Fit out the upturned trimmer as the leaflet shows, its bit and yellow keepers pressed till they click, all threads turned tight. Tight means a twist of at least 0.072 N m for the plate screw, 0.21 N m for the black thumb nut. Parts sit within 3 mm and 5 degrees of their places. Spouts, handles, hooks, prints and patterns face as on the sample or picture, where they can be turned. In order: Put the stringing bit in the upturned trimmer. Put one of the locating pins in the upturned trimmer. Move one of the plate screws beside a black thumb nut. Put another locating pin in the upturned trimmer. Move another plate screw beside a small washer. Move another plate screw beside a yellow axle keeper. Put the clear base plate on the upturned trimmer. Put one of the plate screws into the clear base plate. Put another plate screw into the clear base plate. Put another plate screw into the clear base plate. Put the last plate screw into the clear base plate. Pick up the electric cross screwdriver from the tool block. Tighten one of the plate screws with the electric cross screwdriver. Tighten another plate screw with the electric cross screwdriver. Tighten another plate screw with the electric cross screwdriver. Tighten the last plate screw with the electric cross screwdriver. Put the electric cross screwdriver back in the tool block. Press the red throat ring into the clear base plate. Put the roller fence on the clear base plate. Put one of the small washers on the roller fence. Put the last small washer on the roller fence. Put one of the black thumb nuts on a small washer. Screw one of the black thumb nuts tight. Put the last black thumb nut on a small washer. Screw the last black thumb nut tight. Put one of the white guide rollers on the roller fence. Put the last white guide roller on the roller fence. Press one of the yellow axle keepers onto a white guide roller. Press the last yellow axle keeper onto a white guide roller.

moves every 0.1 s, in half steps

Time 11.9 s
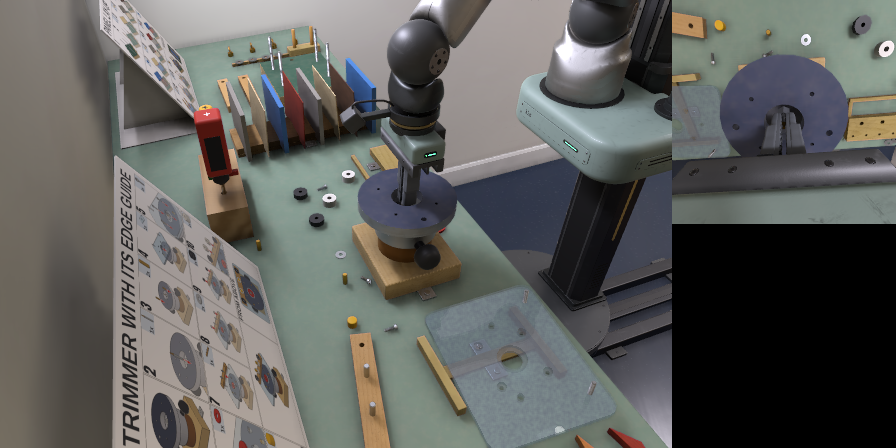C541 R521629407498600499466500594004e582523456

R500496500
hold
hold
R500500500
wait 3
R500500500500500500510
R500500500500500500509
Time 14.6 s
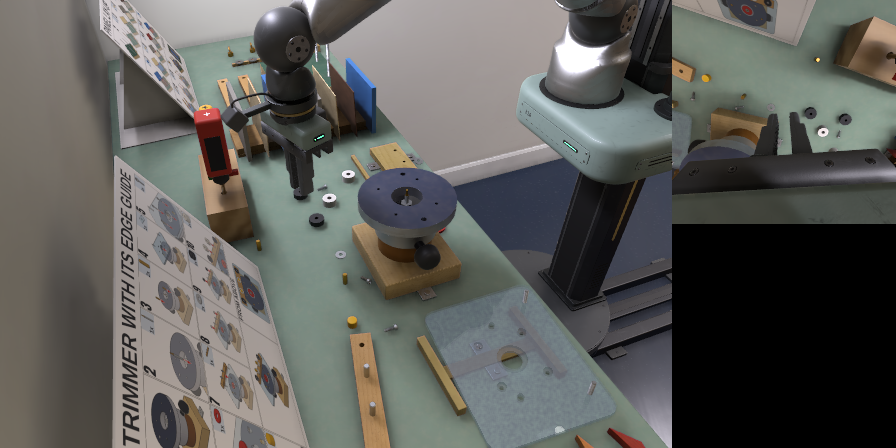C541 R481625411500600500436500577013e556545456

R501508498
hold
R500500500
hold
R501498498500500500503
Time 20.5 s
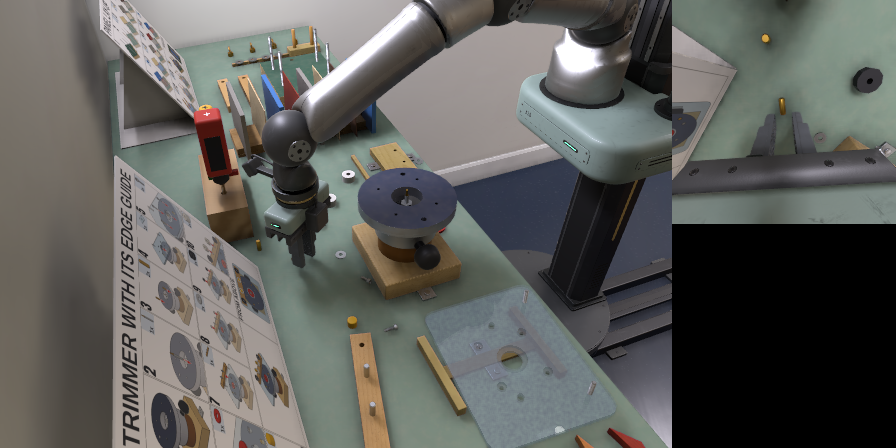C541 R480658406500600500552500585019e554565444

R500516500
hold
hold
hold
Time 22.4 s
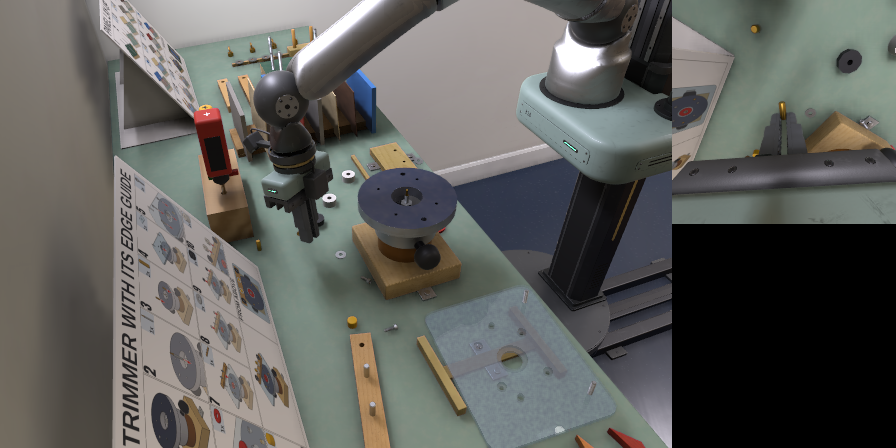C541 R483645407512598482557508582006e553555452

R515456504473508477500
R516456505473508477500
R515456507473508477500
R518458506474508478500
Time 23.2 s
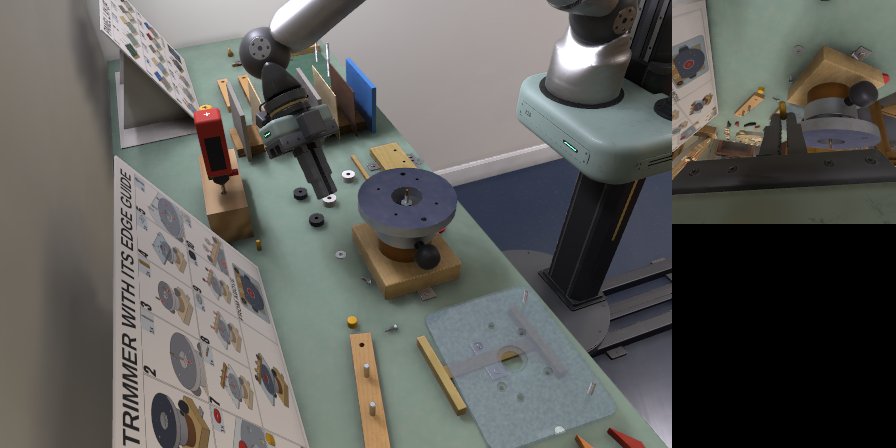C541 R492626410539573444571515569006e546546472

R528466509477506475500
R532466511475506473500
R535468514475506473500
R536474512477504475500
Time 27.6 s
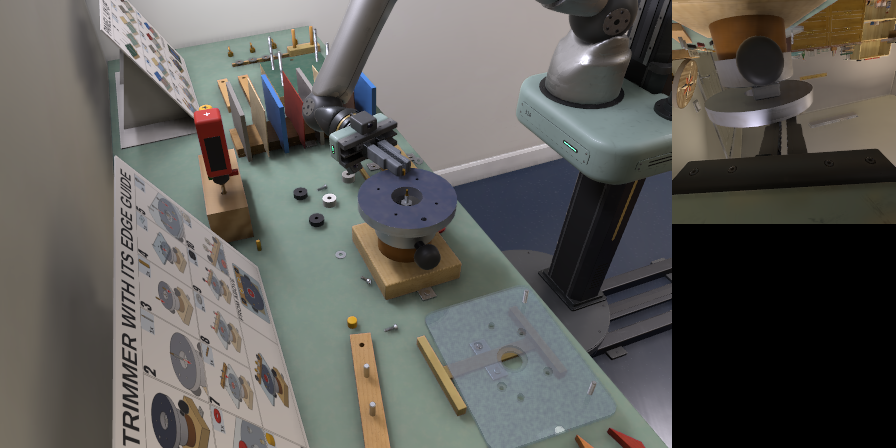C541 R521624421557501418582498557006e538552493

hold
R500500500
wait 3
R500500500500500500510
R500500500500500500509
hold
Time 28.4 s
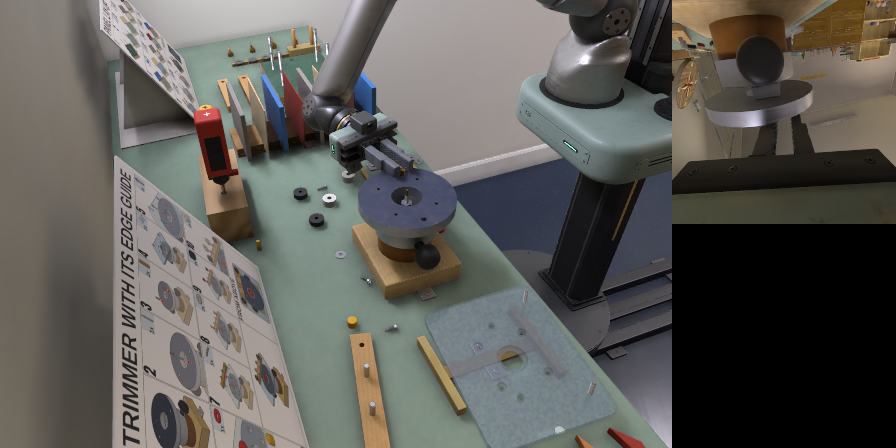C541 R521624421557501418582498557015e538551493

hold
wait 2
R499488502500500500540
R499476504500498500540
R495476519502494504540
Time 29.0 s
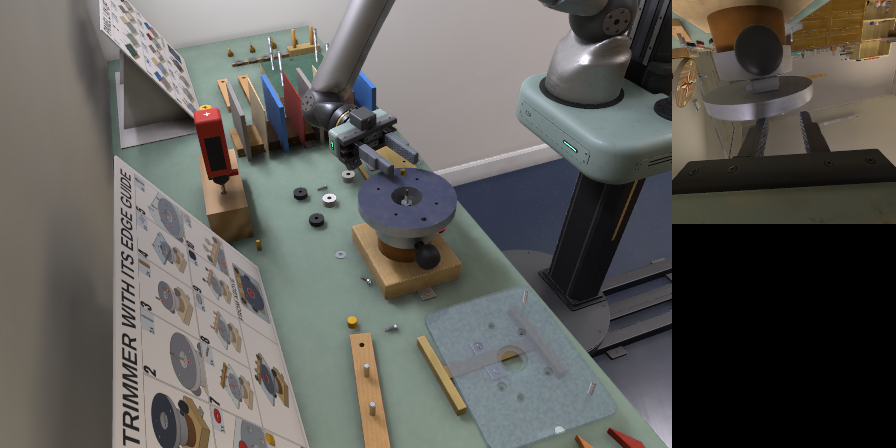C541 R521621421557501418582498557054e538550493

R491484536506490509540
R483500539508482516540
R477512533509476522514
R474520528512474524500
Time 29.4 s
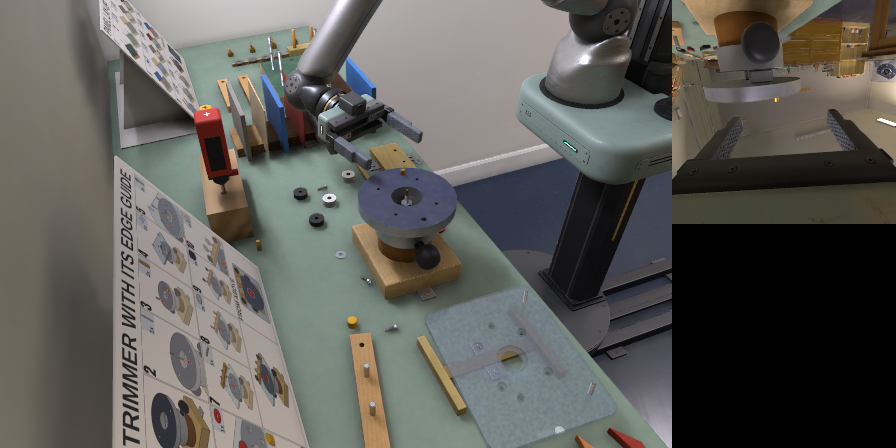C541 R518621429567512426574503567105e539549493

R477522527511474526500
R477526523509476524500
R478526519509476524500
R479526517511474526500
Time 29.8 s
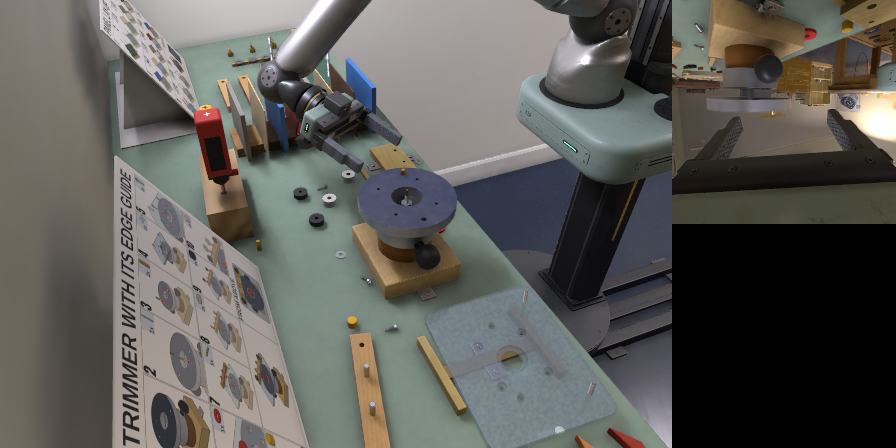C541 R512626434575531442558511581105e537553489

R479526517509474527500
R479526517508474526500
R481526515509474524500
R482528514509474524500
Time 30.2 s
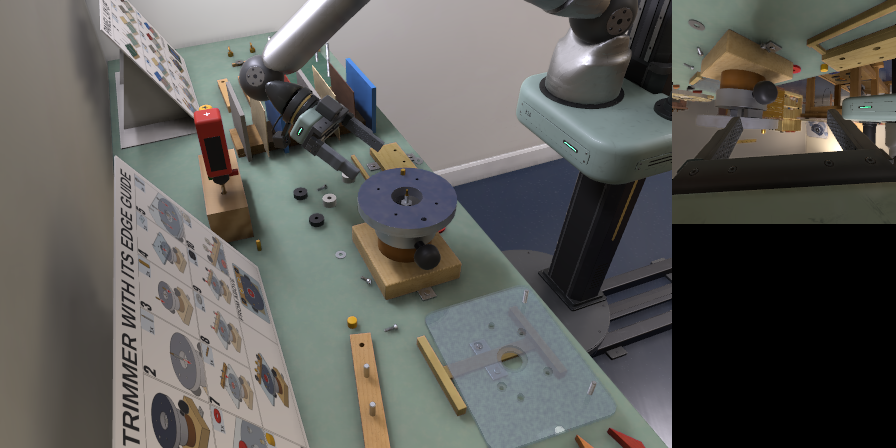C541 R508632438577550461538514592105e537556484

R483526512507474523500
R485528513507472523500
R486528512507472523500
R487528510507472523500
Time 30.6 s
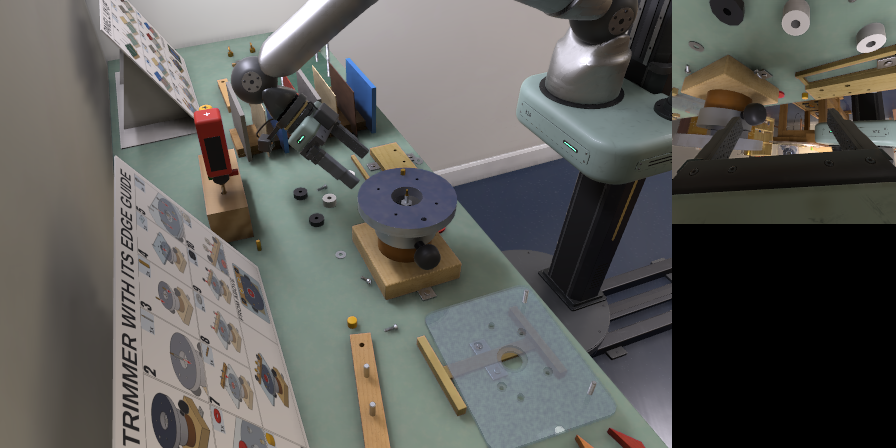C541 R504638441573566480515513598105e537558479

R488530509507472523500
R490532507509472522500
R494532505509472522500
R498534503509470522500
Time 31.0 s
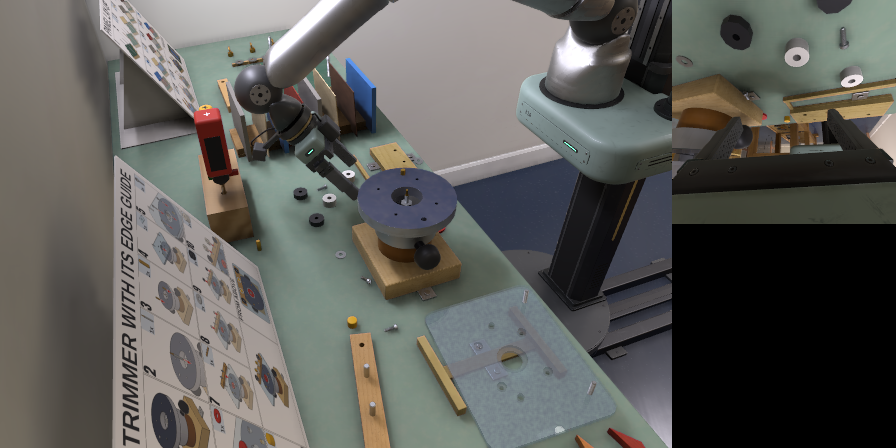C541 R502645443563578499491508599105e540557473

R504534501510470520500
R513532492508476516500
R522528487504484511500
R520518490501492506500
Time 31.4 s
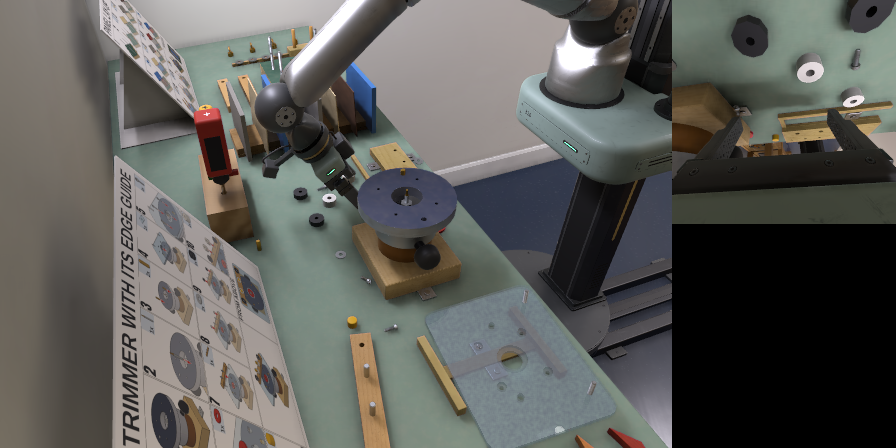C541 R505652441552584514473500596105e544555466

R515510494
R508506496
hold
hold
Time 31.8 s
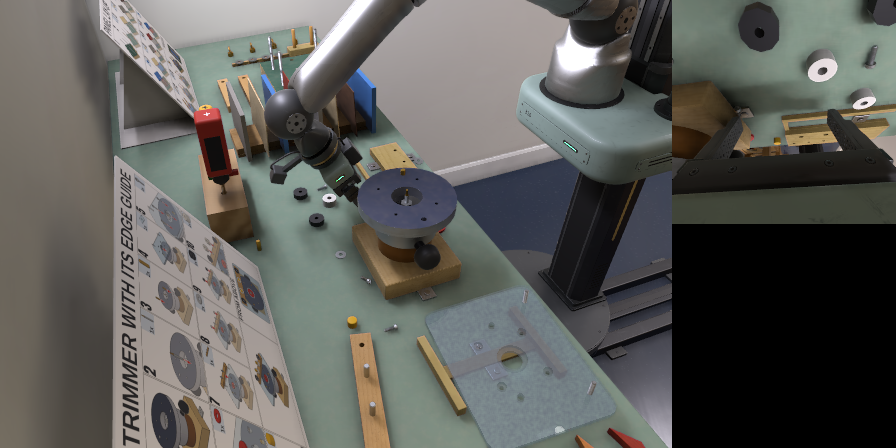C541 R507654441551585515472500596105e545554465

hold
R506506499502498501500
R511512498502496501500
R511514498
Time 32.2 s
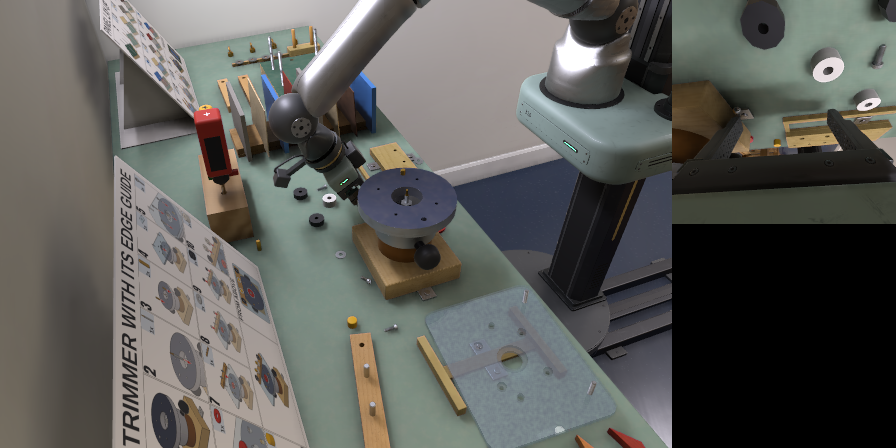C541 R508655440550585516470499595105e545554465

R508512499
R506508499
R503506500
R500506500500502500500
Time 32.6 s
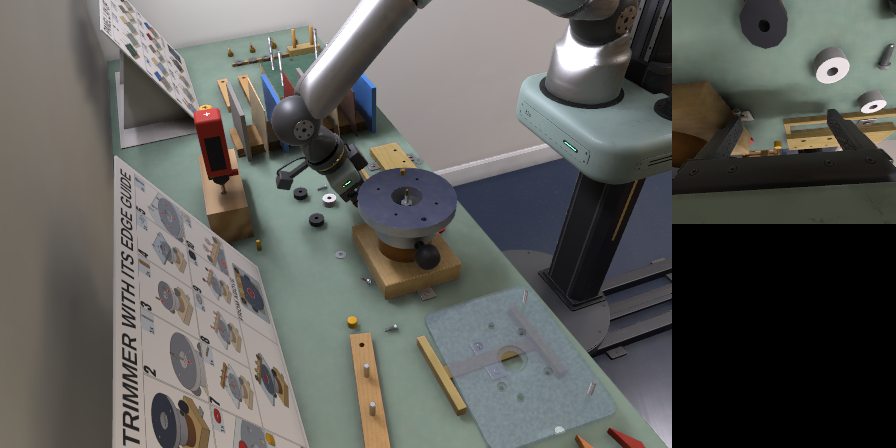C541 R509656440550585515470500596105e545554465

R496506499500506503500
R493506500501516508500
R492506501500524513500
R489506502499526514500
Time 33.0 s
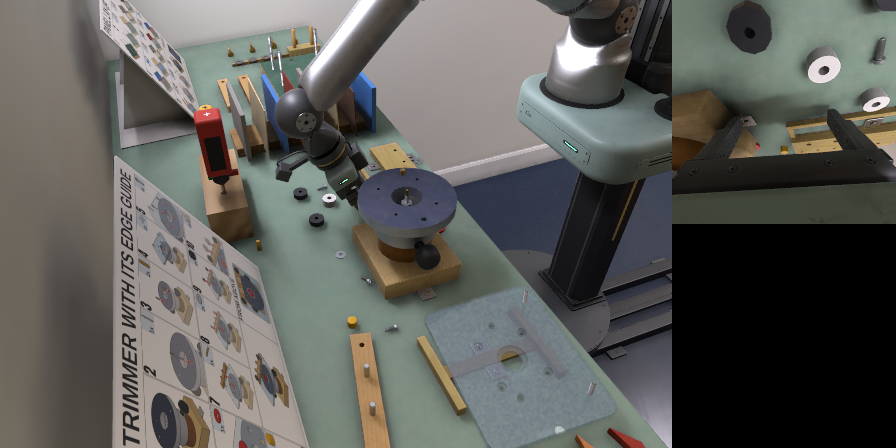C541 R508657440546589508483500598105e546551466

R492504501500524513500
R490500497499516512500
R484500498499506512500
R474500498
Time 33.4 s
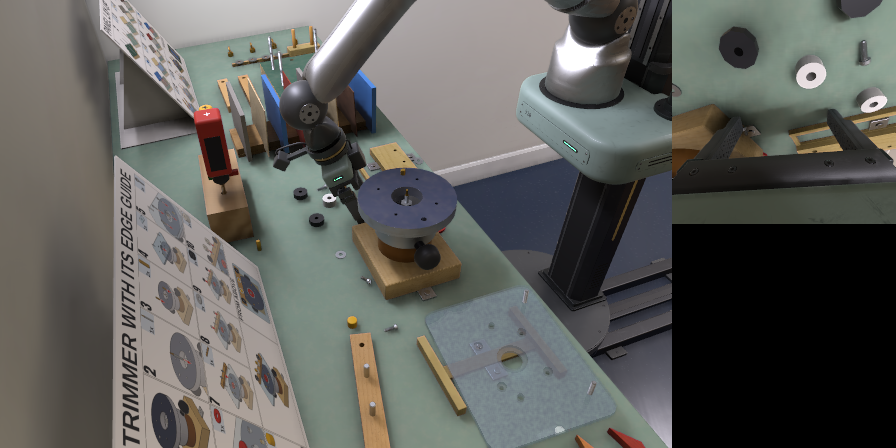C541 R505657440539592503492500600105e547548467

R470500497499500504500
R466502499500500503500
R468500499
R477500497
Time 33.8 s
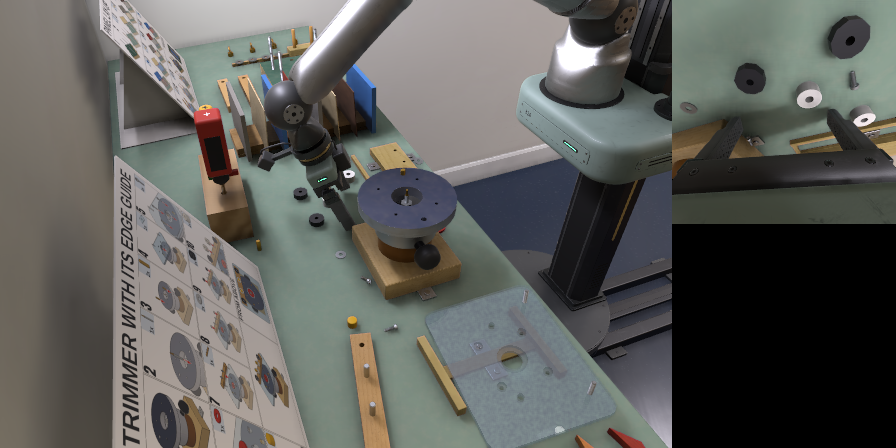C541 R498657439537593503492500600105e545552467

R486500499
R493496500
R497490500
R500486500
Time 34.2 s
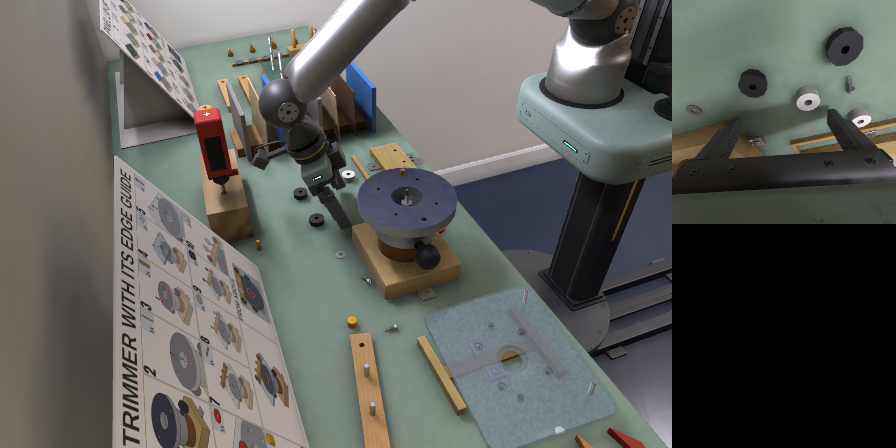C541 R496656439537593503492500600105e544553467

R500486500
R500492500
hold
hold
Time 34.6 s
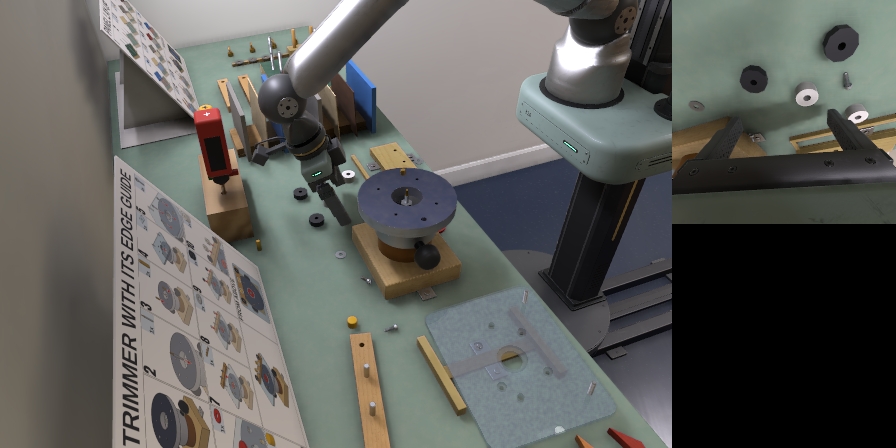C541 R496655439537593503492500600105e545552467

R502488497502508501460
R505476496503518502460
R510480493503528502460
R513490490505534504460
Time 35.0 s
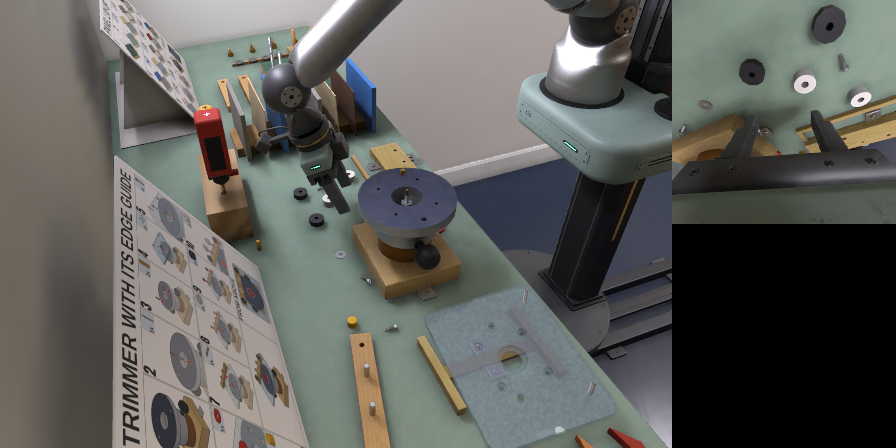C541 R498651438536593499508498600065e547548468

R513496490505536504460
R514498488505536504460
R514500491504536501481
R516500489504536501500
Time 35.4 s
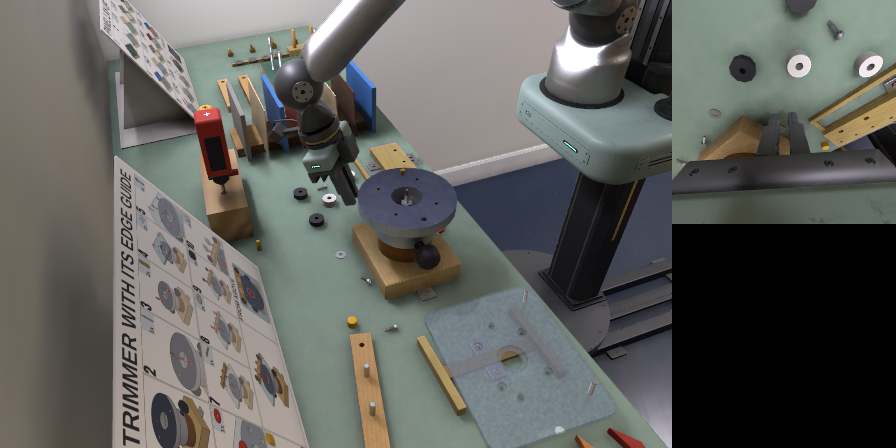C541 R501651436533594493536494593010e550544467

R513500490503536502500
R514500488502536501500
R516502489503536500500
R513502490504536498500
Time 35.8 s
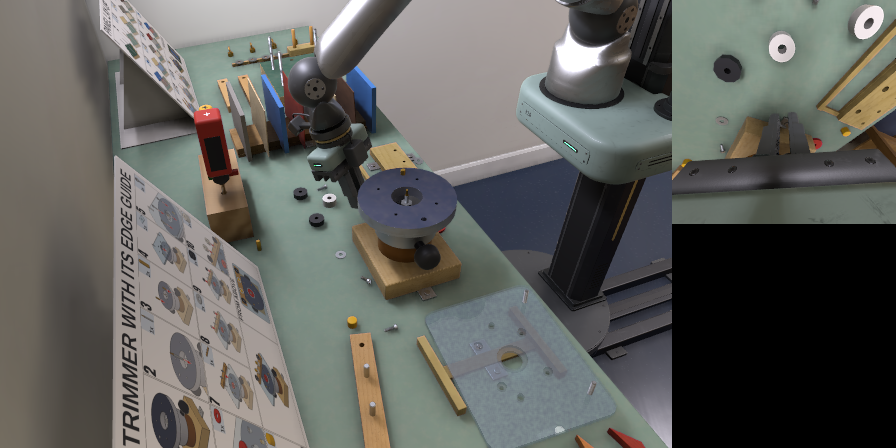C541 R504651433530595487561492579010e554540466

R513502490501538498500
R514504491501538498500
R514504491502536497500
R511506488502536497500
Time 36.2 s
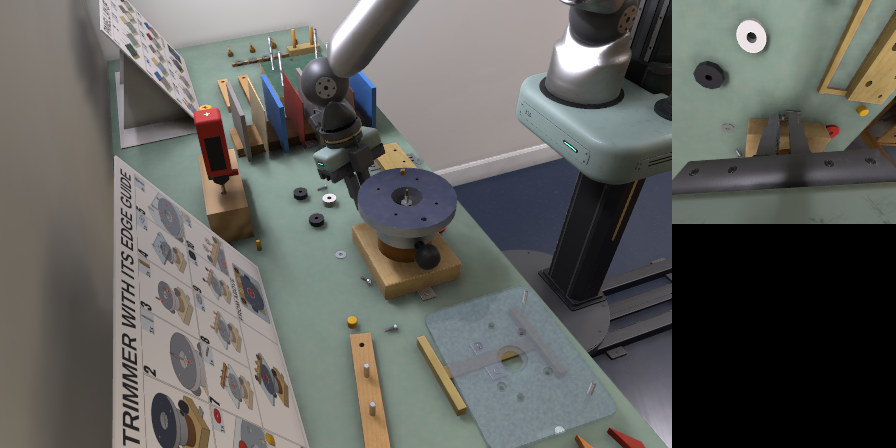C541 R507652431527594480581490558010e556538465

R512510491501536496500
R512512491501534496500
R506516495501532496500
R504520495501526496500
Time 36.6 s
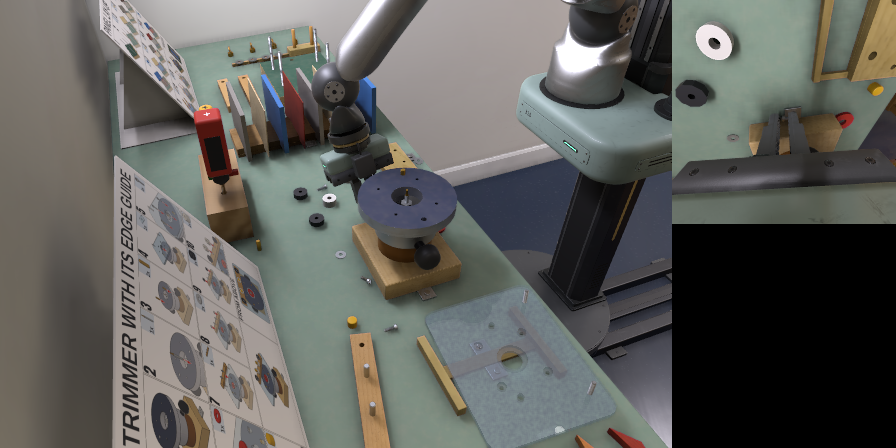C541 R509655429524594474592487536010e557537465

R503520492500516497500
R504514488
R504510488
R504508491
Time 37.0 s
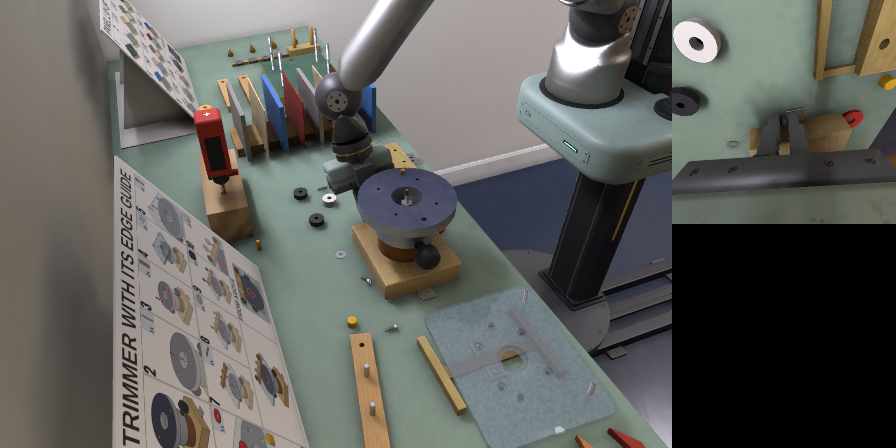C541 R510658427523593473594486531010e557539464

R502506494
R501504496
R501502498
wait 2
R497502498500502500500
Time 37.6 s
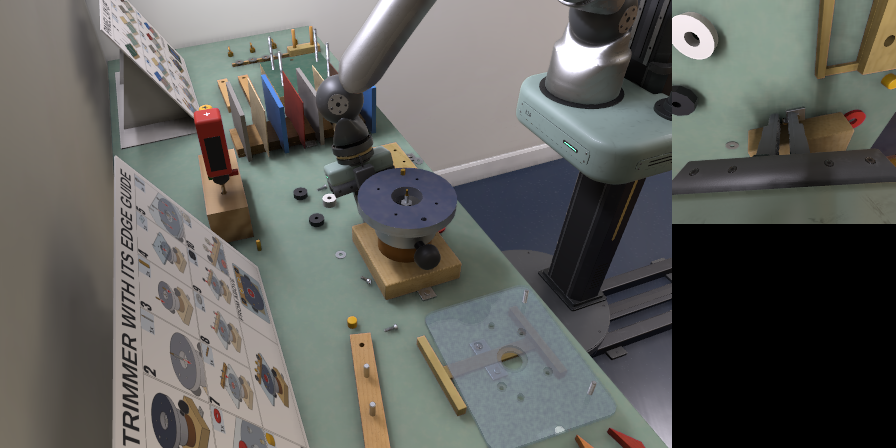C541 R510659426523593473594486531010e556539463

R490502497499506502500
R485502496496510505500
R484502498494514508500
R484500498490516510500
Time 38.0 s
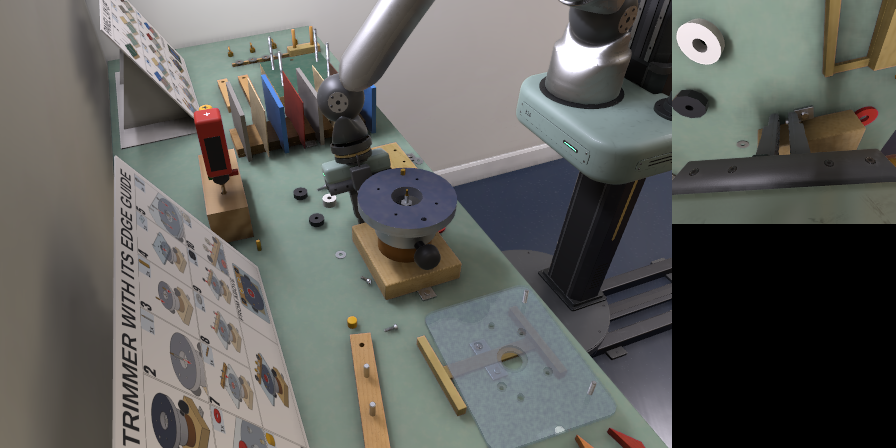C541 R507659426517593468597491524010e556539464

R478498499490516510500
R471498495494510508500e498502503
R466498495498504503500
R464500495500504500500
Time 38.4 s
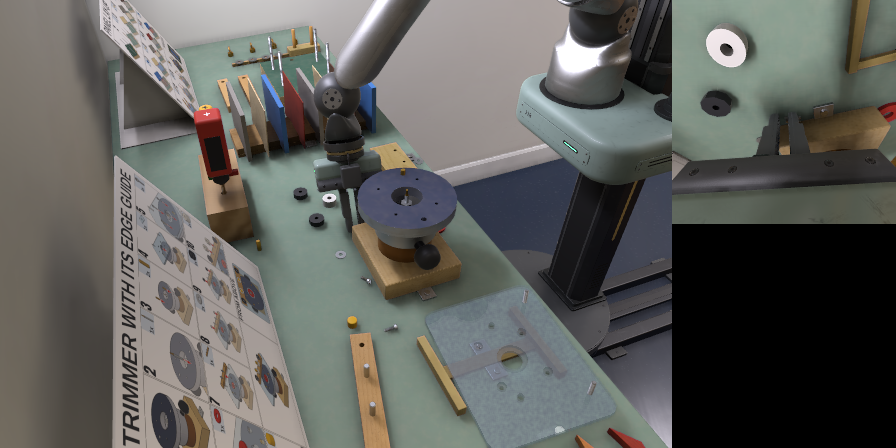C541 R501659425511592463598496517010e555539466

R463500499499506502500
R468500499501510506500
R471498498501514508500
R478498499501510506500
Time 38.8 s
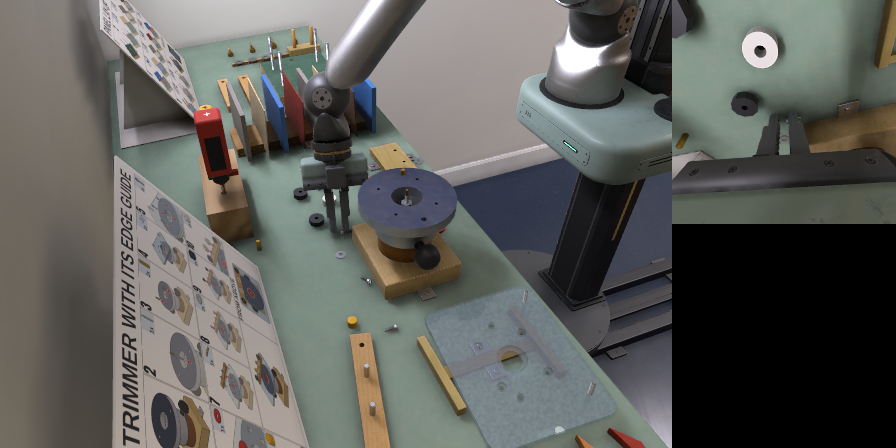C541 R494658424504593463600499509010e554541465

R486500499500506503500
R493502500
hold
hold
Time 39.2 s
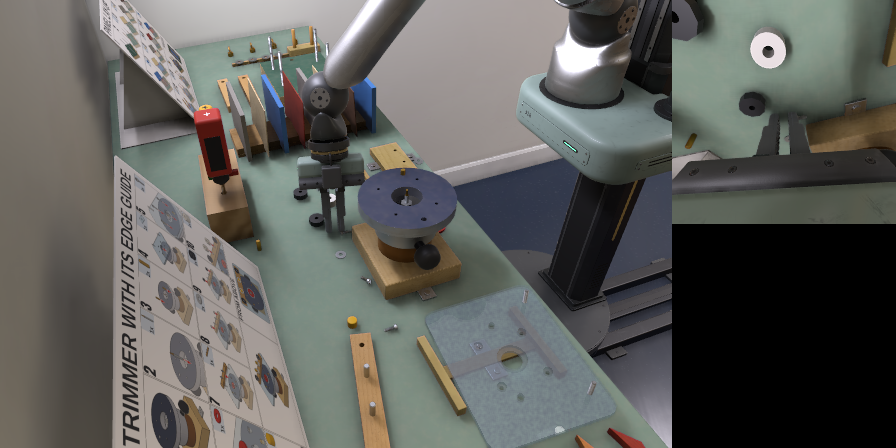C541 R492658424503593463600500508010e554541465

hold
hold
R503496500497490498500
R507490498494480498500
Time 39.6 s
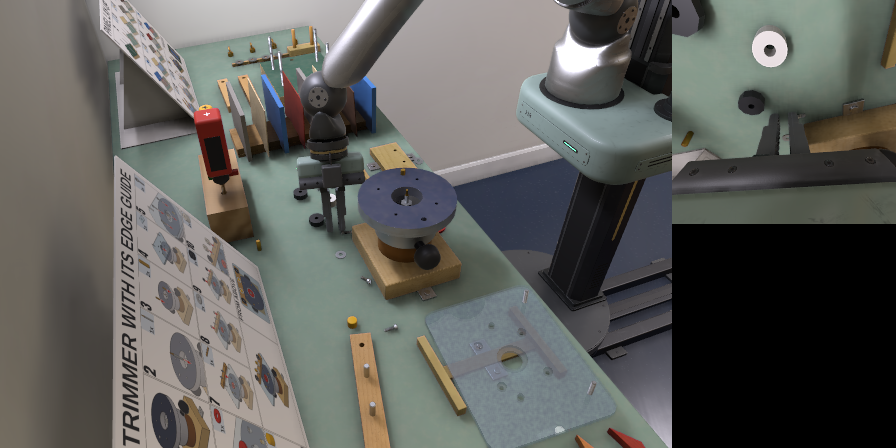C541 R493658424505592462599499513010e553542465

R510486500491476498500
R517488501490474497500
R516490502491476498500
R513492500493480500500
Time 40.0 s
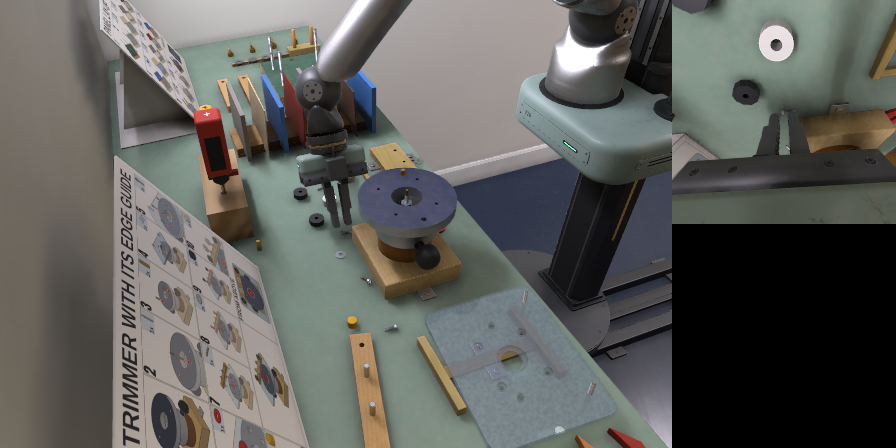C541 R496655424514589457595500531010e551541470

R508494499494486498500
R506498499497492498500
hold
hold
hold
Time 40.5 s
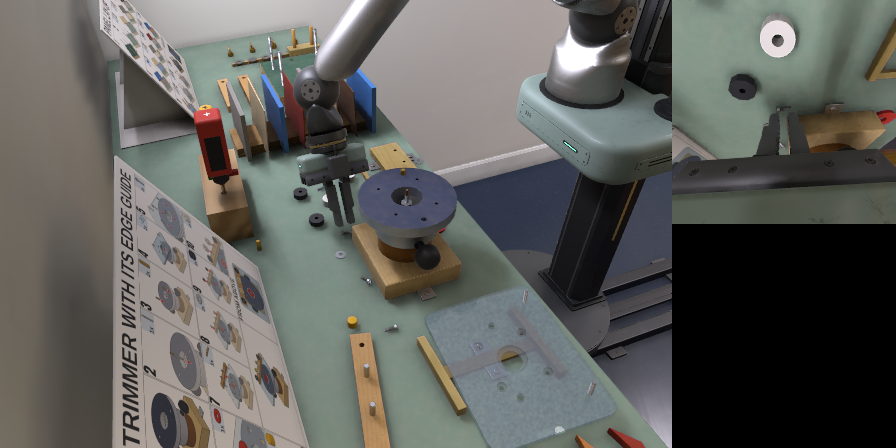C541 R497655424517588456593500536010e550542471

R504512495500500500518
R507524488
R506522489
R502512494
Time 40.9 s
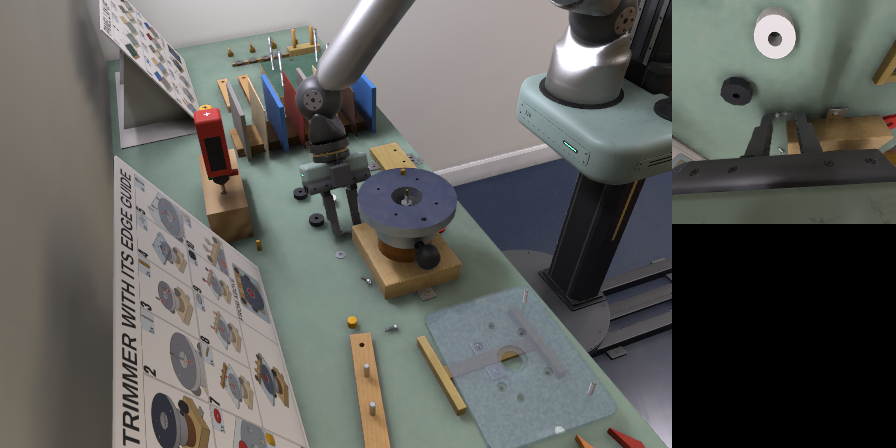C541 R498658423517588456593500536028e549544470

R502506497
hold
hold
R500500500500500500472
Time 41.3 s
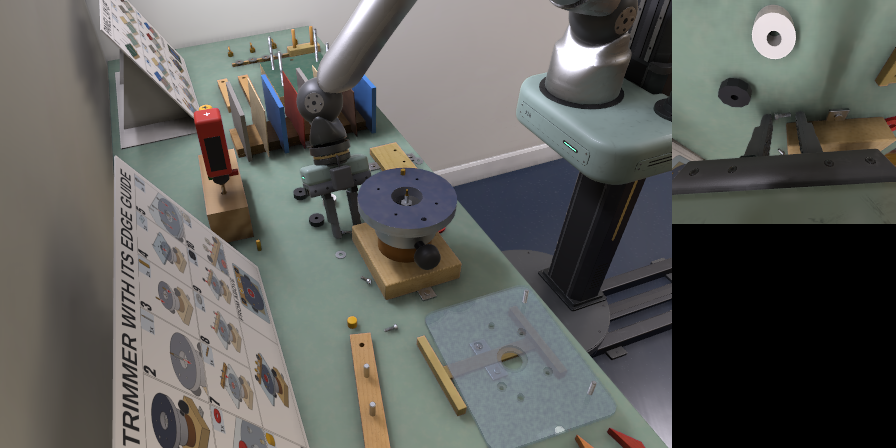C541 R498659422517588456593500536028e549544470

hold
hold
hold
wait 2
R497490500501492506500
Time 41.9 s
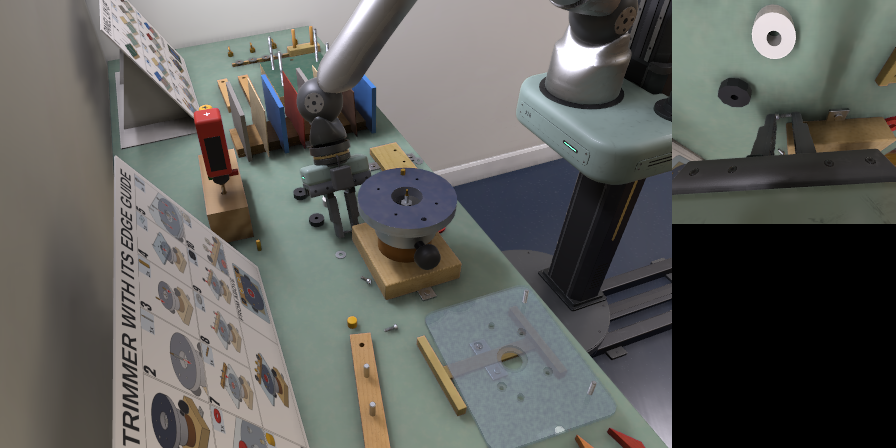C541 R498659422517588456593500536019e549544470

R496482499503482510500
R493484500505476514500
R488492499505472516500
R488496499505470516500
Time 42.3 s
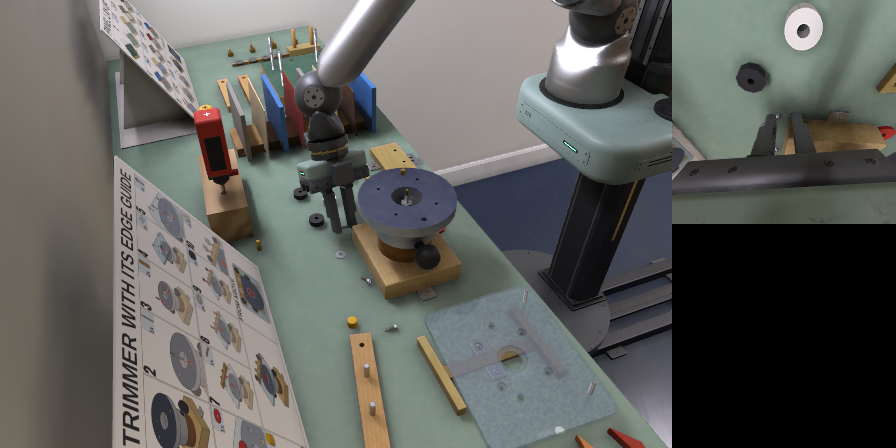C541 R496656422515591462585508552019e551542468

R488498499505468516500
R488498499505468516500
R488500499506468515500
R488500499506468515500
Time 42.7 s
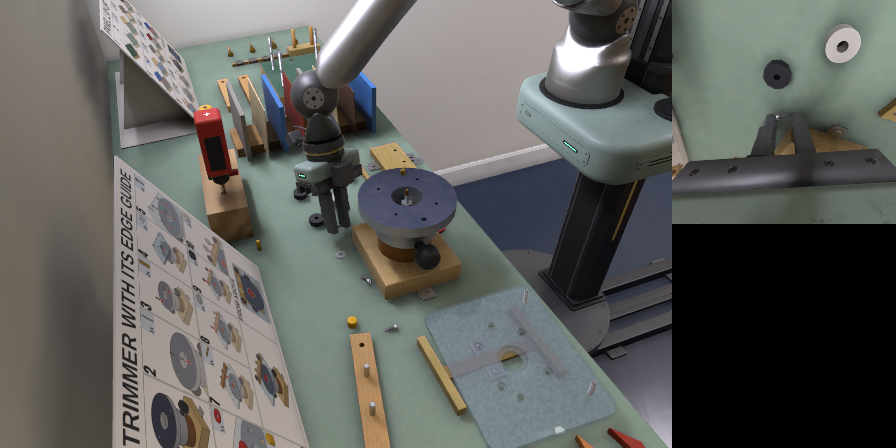C541 R494656422512594469568515572019e551543466

R486498499506468515500
R487498500508468513500
R488500499508468513500
R488500499509468512500
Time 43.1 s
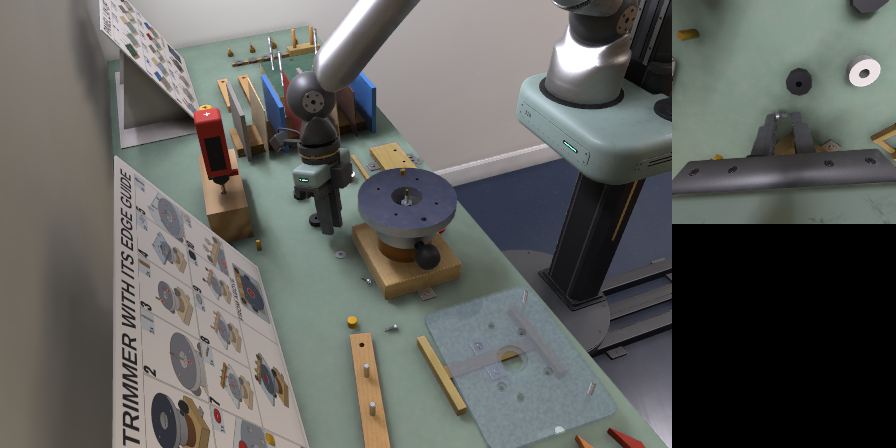C541 R491656422509597477546517587019e552544464

R487500500507466510500
R487500500507466510500
R487500500508466509500
R488500499508466509500
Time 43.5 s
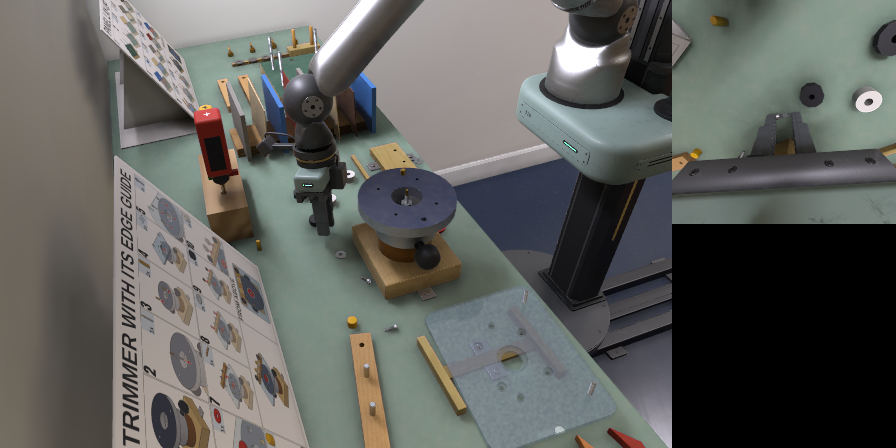C541 R488655422506599485521514597019e552546462

R488500499508468509500
R488498499508468509500
R488500499510466507500
R488502499510466507500
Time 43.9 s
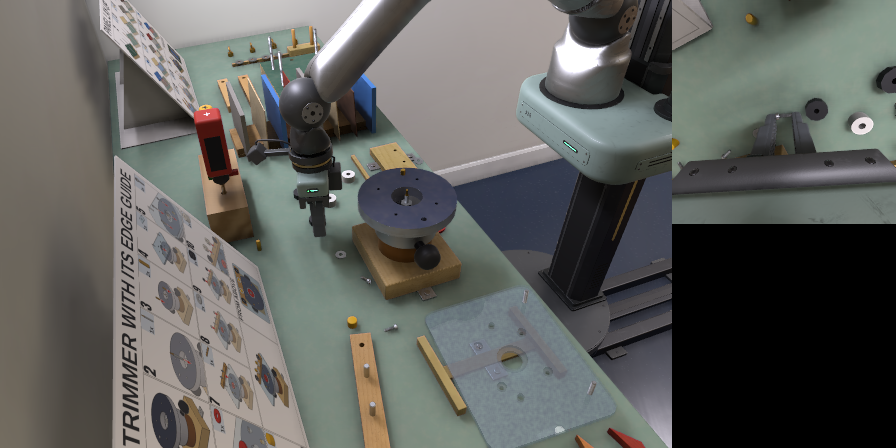C541 R486655421503600493494508600019e552548460

R486502499511466506500
R474500498509470504500
R462504497508478503500
R455510496503488502500
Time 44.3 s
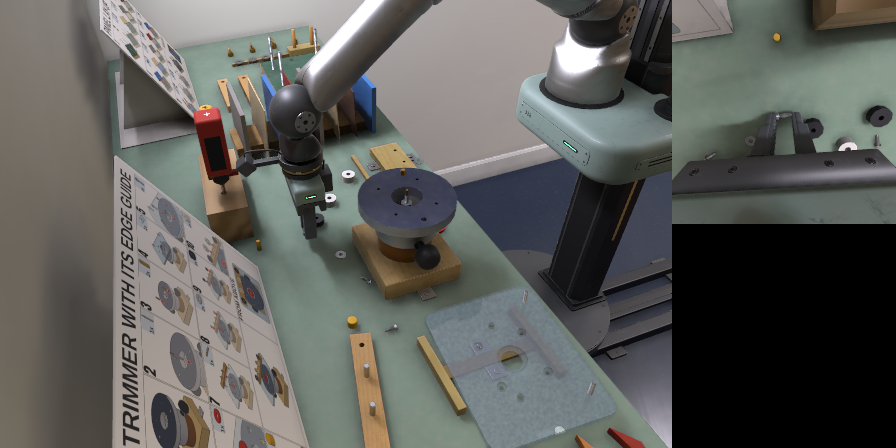C541 R480656421500600500472500596019e550553458

R457516497
R473518499
R493516500
hold
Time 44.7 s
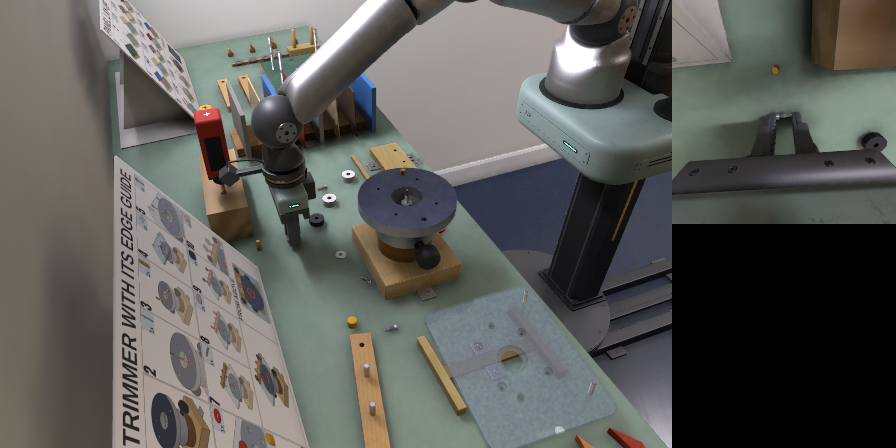C541 R474659421500600500470500595019e546560458

hold
R500500500
hold
R500502500500500500510
R500500500500500500508
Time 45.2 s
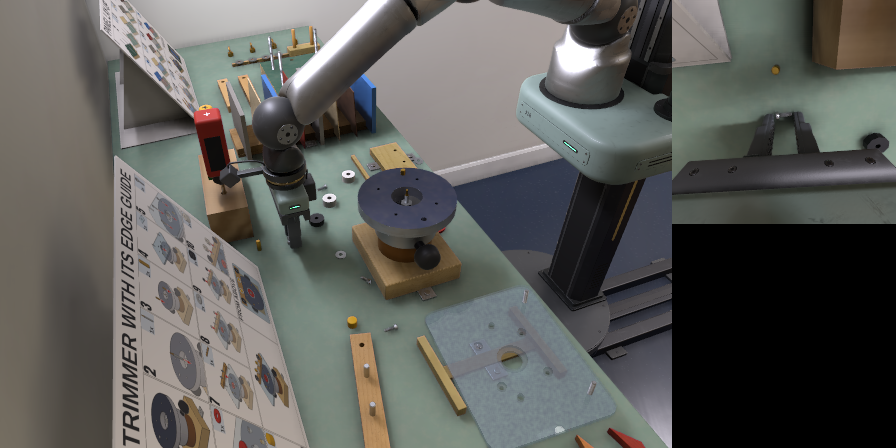C541 R474660420500600500470500595028e546560458

R500500500
hold
hold
hold
R500490500
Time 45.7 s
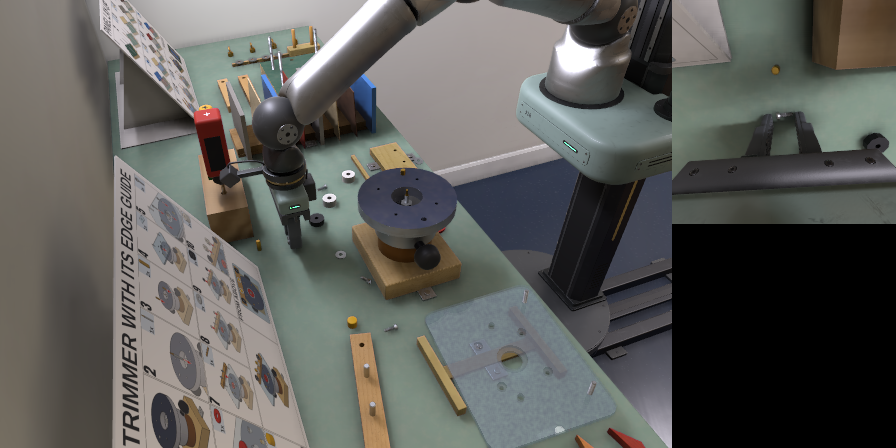C541 R474659420500600500470500595027e546560458

R500476500
R496456499498504509500
R488442496495510519500
R465446486495514526500
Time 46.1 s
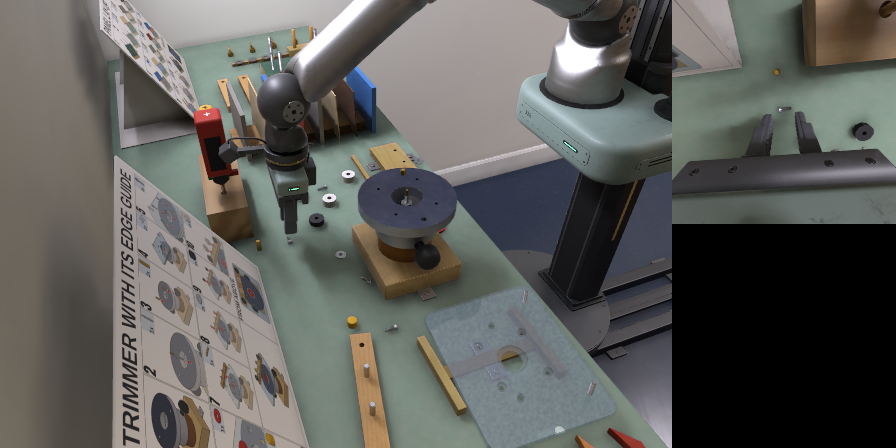C541 R472649420490599498475499597027e550553458

R441464478494514528500
R446494479493512522500
R462516487496508515500
R480522493498504509500
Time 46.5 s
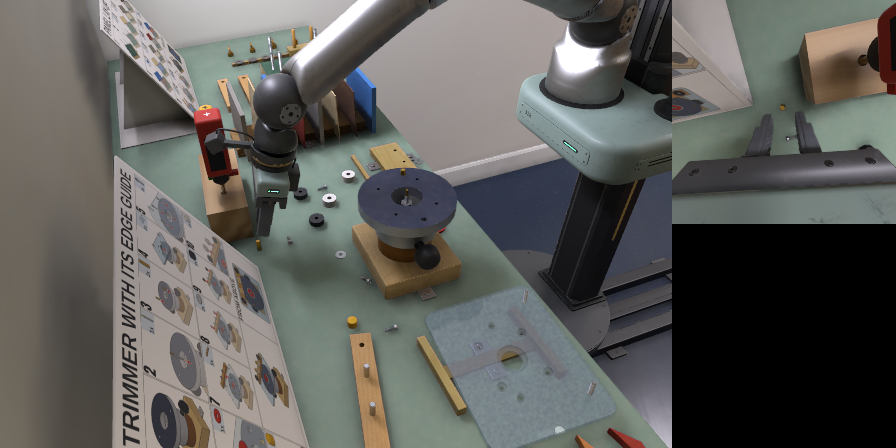C541 R461649416475597496483500599027e550555455

R491518496
hold
hold
hold
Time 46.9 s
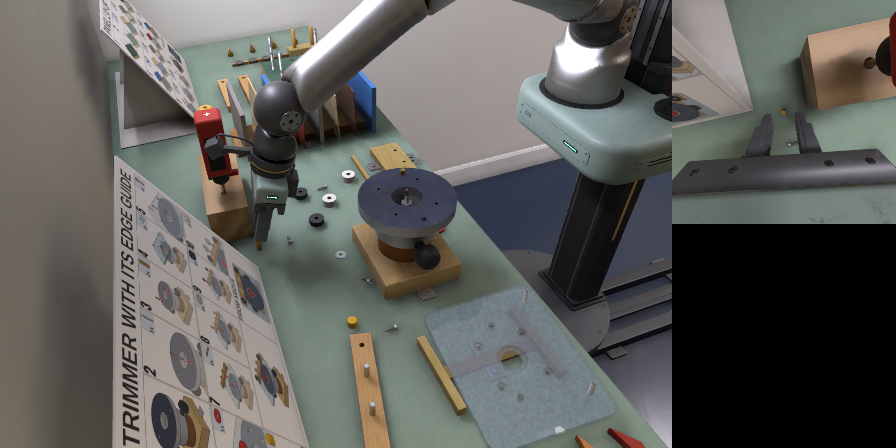C541 R461650416474597496483500599027e550556455

R497516500500500500489
R493530500
R494528498
R496516499
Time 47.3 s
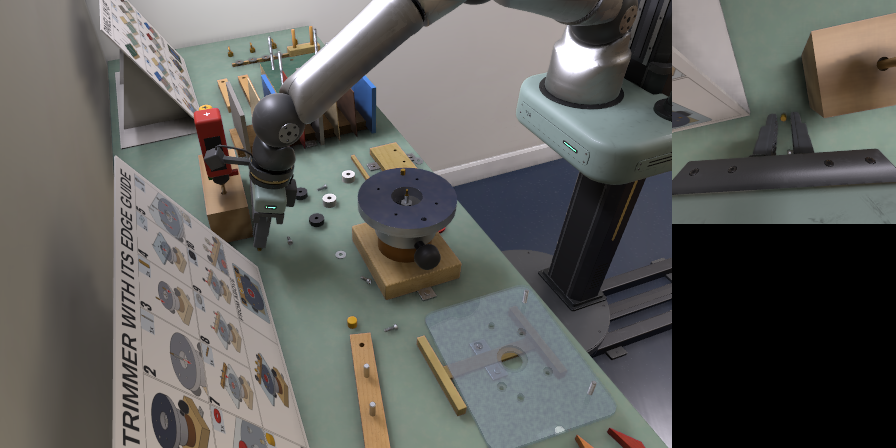C541 R460655415474597496483500599016e548560454

R498506499
hold
R500502500
hold
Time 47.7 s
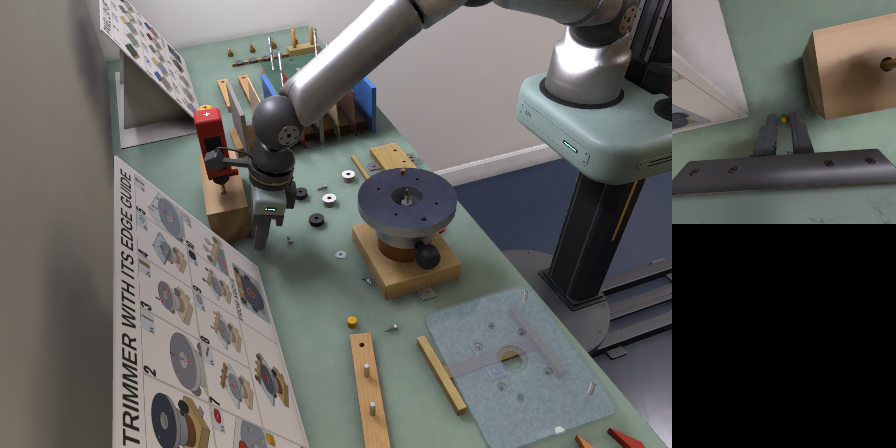C541 R460656415474597496483500599016e548560454

R500500500
hold
hold
hold
R500498500
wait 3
R500500500500500500484
